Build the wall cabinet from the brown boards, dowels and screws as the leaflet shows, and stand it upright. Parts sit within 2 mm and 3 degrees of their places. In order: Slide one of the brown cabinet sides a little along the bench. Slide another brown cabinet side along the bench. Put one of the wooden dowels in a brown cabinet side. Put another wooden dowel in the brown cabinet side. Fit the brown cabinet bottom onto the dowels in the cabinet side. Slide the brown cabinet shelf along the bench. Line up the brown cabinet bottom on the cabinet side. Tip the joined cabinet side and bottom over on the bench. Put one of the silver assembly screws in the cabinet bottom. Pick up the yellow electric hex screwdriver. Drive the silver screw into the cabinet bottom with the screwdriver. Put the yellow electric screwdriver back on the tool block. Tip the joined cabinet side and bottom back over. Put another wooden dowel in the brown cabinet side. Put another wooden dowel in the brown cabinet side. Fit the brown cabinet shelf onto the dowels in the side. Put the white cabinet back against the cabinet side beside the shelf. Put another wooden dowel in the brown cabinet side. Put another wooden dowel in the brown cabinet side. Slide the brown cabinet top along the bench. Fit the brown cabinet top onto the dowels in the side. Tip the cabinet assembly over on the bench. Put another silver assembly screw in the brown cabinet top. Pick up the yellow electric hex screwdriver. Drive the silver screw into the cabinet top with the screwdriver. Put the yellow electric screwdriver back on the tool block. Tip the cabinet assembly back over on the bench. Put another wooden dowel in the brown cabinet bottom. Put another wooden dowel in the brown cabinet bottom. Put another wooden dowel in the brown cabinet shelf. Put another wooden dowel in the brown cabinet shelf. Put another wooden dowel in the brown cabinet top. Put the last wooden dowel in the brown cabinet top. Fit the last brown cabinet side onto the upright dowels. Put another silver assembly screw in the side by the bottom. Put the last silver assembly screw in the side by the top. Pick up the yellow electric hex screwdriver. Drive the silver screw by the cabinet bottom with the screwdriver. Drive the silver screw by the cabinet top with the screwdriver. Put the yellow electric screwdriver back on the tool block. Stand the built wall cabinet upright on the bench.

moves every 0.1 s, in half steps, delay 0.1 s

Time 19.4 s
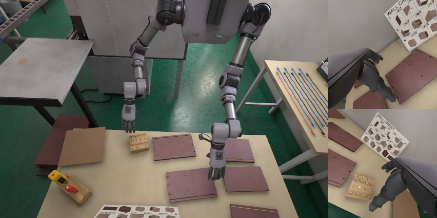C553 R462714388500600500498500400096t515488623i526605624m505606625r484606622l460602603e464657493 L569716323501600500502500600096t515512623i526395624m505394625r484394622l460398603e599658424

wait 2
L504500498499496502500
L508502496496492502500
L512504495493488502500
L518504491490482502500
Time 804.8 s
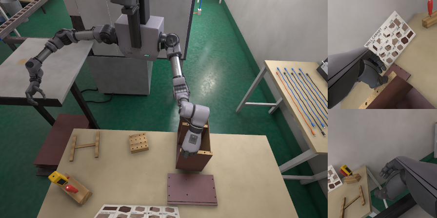C553 R300716431567550444436500423042t515518625i523576626m505576625r487576622l466576609e325663539 L535696336501600499536500593015t515467624i522437625m505437625r489460566l473462559e533687428

Lt500503502
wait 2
L498538506t500504502
L497528503
L498514499
L498498499t500505501i500499500m500499500
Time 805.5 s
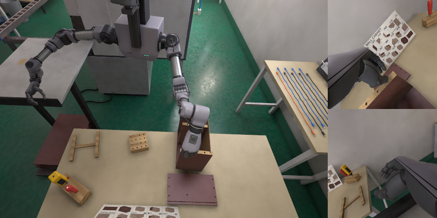C553 R300716431567550444436500423042t515518625i523576626m505576625r487576622l466576609e325663539 L535696336501600500536499593016t515468625i522437625m505437625r489460566l473462559e533685427

L497476500499502502500t500505501
L490460502499506502500
L467484511499518502500t500499499
L439528522500530500500t500497499
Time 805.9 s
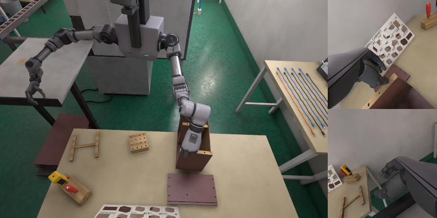C553 R300716432567550444436500423042t515518625i523576626m505576625r487576622l466576609e325662539 L533690336500600500539500592021t515473626i522437625m505437625r489460566l473462559e532683426

L426556532500536500500
L427556530500536500500
L427554528500536500500
L427552528500536500500
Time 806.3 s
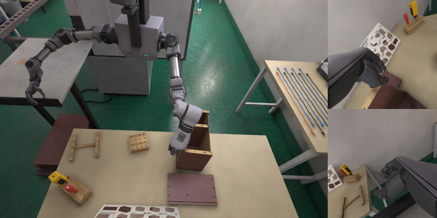C553 R300716432567550444436500423042t515518625i523576626m505576625r487576622l466576609e325662539 L518701342501600500561500579018t515470625i522437625m505437625r489460566l473462559e527693430

L429554529502536501500
L429554529502536501500
L429554529502536501500
L430554527500536500500
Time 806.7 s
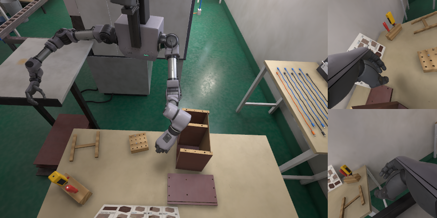C553 R300716432567550444436500423042t515518625i523576626m505576625r487576622l466576609e325662539 L503712349501600500580499560018t515470625i522437625m505437625r489460566l473462559e520699434

L429556529500536500500
L426554529500536503500
L429552529502536501500
L430554527500536500500
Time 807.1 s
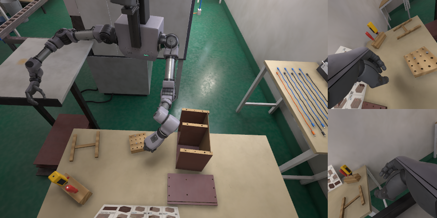C553 R300716432567550444436500423042t515518625i523576626m505576625r487576622l466576609e325662539 L487724355500600500593500536018t515470625i522437625m505437625r489460566l473462559e511702437

L427554528500536500500
L427554530500536500500
L429552529500536500500
L430552527500536500500
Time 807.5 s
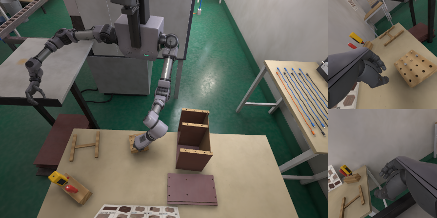C553 R300716432567550444436500423042t515518625i523576626m505576625r487576622l466576609e325662539 L472736361500600500600500509018t515470625i522437625m505437625r489460566l473462559e501702439

L431552526500534500500
L440552525500530500500
L463546516499518502500
L488532505
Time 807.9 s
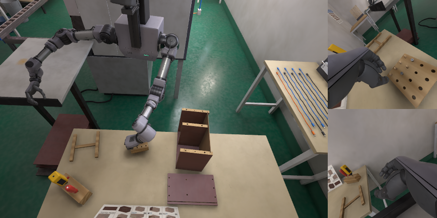C553 R300716432567550444436500423042t515518625i523576626m505576625r487576622l466576609e325662539 L458747367500600500599500486018t515470625i522437625m505437625r489460566l473462559e494700439

L500516500500500500500
L501506498
hold
hold
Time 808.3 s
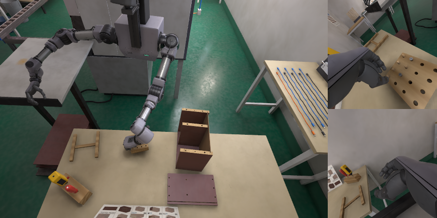C553 R300716432567550444436500423042t515518625i523576626m505576625r487576622l466576609e325662539 L458750367500600500599500485018t515470625i522437625m505437625r489460566l473462559e494699439

hold
L502520501
L503538500
L502536501503500500500
